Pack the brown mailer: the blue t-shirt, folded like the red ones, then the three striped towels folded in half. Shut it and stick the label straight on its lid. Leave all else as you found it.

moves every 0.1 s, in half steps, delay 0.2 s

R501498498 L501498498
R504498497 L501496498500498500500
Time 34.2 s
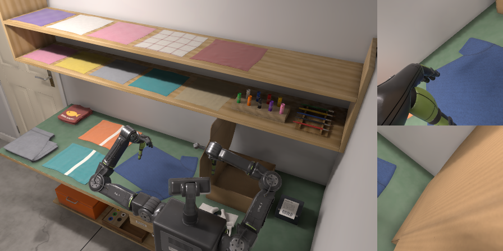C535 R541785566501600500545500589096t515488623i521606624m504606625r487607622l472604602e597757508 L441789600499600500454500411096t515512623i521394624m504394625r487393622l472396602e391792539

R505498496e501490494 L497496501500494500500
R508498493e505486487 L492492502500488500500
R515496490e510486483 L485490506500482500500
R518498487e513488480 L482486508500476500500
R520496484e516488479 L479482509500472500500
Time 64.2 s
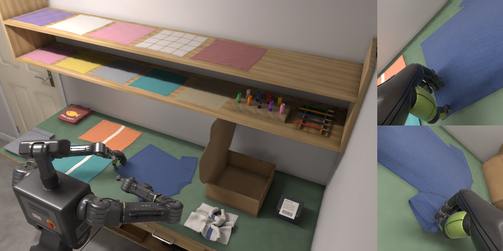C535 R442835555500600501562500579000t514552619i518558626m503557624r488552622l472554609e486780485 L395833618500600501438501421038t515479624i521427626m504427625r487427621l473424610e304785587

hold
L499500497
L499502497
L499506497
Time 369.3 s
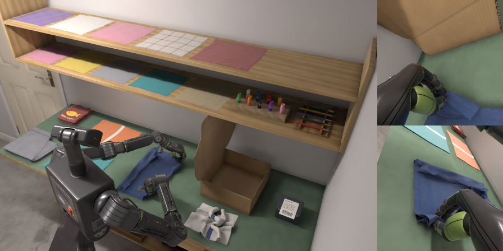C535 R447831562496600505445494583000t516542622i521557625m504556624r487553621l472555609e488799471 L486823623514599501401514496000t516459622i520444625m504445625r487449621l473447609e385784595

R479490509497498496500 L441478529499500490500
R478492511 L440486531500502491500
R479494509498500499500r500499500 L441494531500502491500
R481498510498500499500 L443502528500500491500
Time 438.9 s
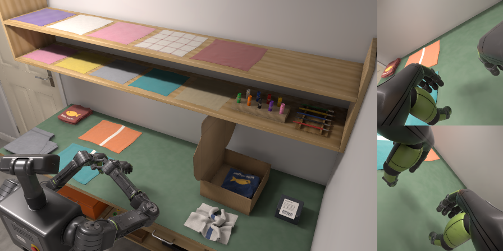C535 R410803566507599512514487598044t514518624i521576625m504577625r487577621l473579609e453780481 L382803581507599512482513403044t514482624i521424625m504424626r487424622l472421609e314804534

B490548474
B489552473
B489555471
B489557470
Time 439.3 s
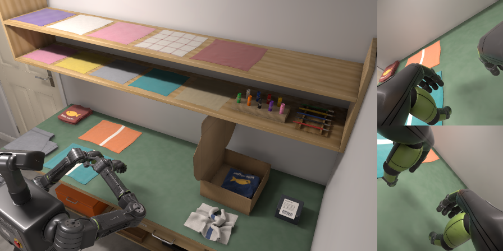C535 R401803568508599511521487597044t514518624i521576625m504577625r487577621l473579609e436780480 L374803585508599512475513404044t514482624i521424625m504424626r487424622l472421609e301804545

B488559468
B488562467
B488564466
B487565466
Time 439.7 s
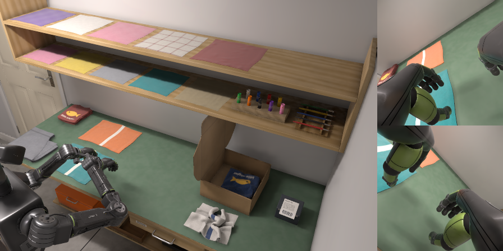C535 R388803573509599510530487594044t514518624i521576625m504577625r487577621l473579609e414780482 L363803592509599511466513407044t514482624i521424625m504424626r487424622l472421609e287804559

B487566465
B487567464
B487567464
B487567465
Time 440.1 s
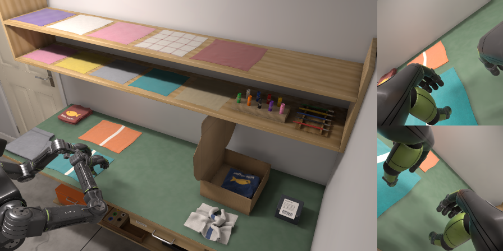C535 R374803579510599509540487591044t514518624i521576625m504577625r487577621l473579609e390780486 L351803601510599510456513411044t514482624i521424625m504424626r487424622l472421609e272804576

B487567464
B487566465
B487565465
B487564466
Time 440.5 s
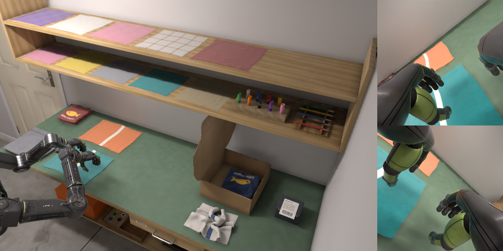C535 R361803587511599508550487586044t514518624i521576625m504577625r487577621l473579609e367780493 L340803612511599509447513416044t514482624i521424625m504424626r487424622l472421609e259804595

B488562467
B488560468
B489558469
B489555471
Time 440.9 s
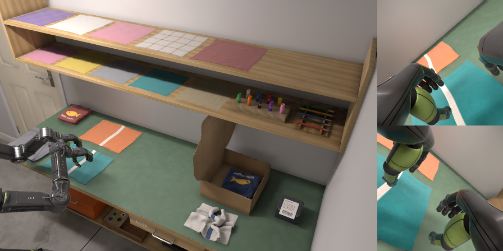C535 R349803596512599507558487580044t514518624i521576625m504577625r487577621l473579609e346780501 L331803623512599508439513422044t514482624i521424625m504424626r487424622l472421609e249804614

B489552472
B490549474
B491546476
B491542478
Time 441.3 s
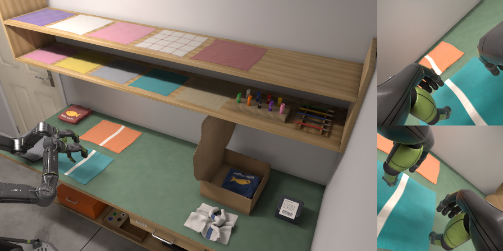C535 R340803605512599506565487575044t514518624i521576625m504577625r487577621l473579609e329780510 L325803633512599506432513428044t514482624i521424625m504424626r487424622l472421609e242804631

B492537480
B493533482
B494529484
B495525486
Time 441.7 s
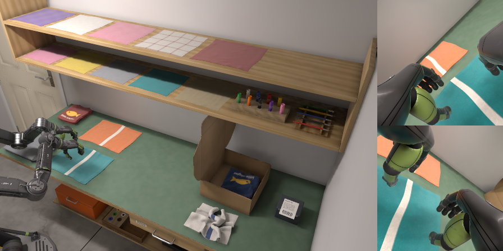C535 R333803612513599505570487571044t514518624i521576625m504577625r487577621l473579609e317780517 L320803641513599506428513432044t514482624i521424625m504424626r487424622l472421609e238804643

B496520489
B496515492
B497511495
B499506497
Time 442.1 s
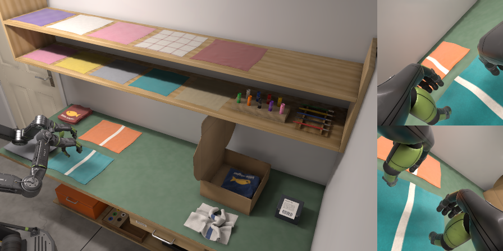C535 R330803616513599505572488568044t514518624i521576625m504577625r487577621l473579609e311780522 L318803645513599505425513435044t514482624i521424625m504424626r487424622l472421609e236804650

hold
hold
hold
hold
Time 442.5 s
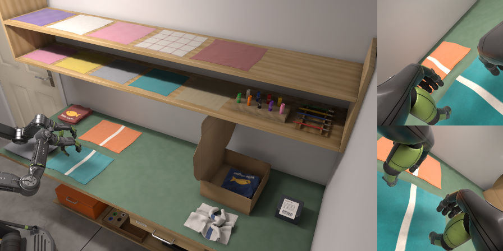C535 R329803617513599505573487567044t514518624i521576625m504577625r487577621l473579609e310780523 L317803646513599505424513436044t514482624i521424625m504424626r487424622l472421609e235804651

hold
R497498498500504500500 L503498499500504500500
R494498499500508500500 L511498501500508500500
R489500499502514501500 L521500503502512501500
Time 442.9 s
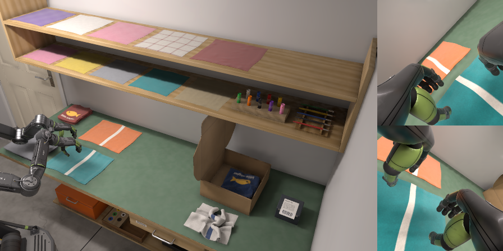C535 R329803617513599505573487567044t514518624i521576625m504577625r487577621l473579609e310780523 L317803646513599505424513436044t514482624i521424625m504424626r487424622l472421609e235804651

R485502498502518501500 L531502506502518501500
R480506498501524503500 L536506509501526503500
R478510499501528503500 L538508510501528503500
R479514500501530503500 L536514509502528501500
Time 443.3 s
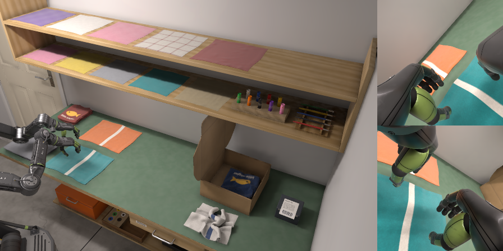C535 R327804617512599504580488558044t514518624i521576625m504577625r487577621l473579609e308782526 L323804647512599504417512445044t514482624i521424625m504424626r487424622l472421609e237802653

R482516499501530503500 L533518507502530501500
R485520498501530503500 L529522505502530501500
R485524498501530503500 L529526502501530503500
R487526499501530503500e484510525 L524528502501530503500
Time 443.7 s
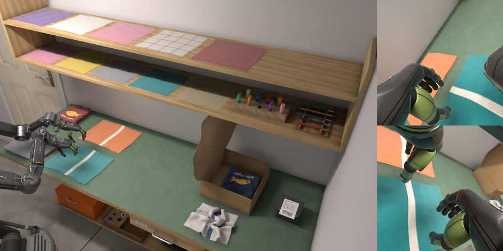C535 R323808617510599502592490539044t514518624i521576625m504577625r487577621l473579609e304785532 L331808650510599502407510465044t514482624i521424625m504424626r487424622l472421609e238799655

R488528500502528501500e490500522 L521528500502528501500
R492530498502528501500e493494521 L516532500502528501500
R492532498501528503500e495492522 L513534498501528503500
R494538499500526504500e496492520 L507540495501526503500
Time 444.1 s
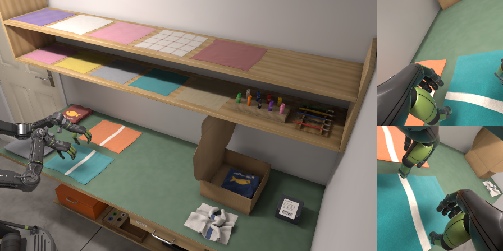C535 R321814617509600501598491518044t514518624i521576625m504577625r487577621l473579609e301786537 L336815651508600501401508486044t514482624i521424625m504424626r487424622l472421609e238798657

R496544500500524504500e495494518 L507544492501524503500
R498548499501520503500e495496513 L504548493501520503500
R498546499501514503500e496496511 L503548495501516503500
R499534497501510503500e498496508 L500536496501510503500
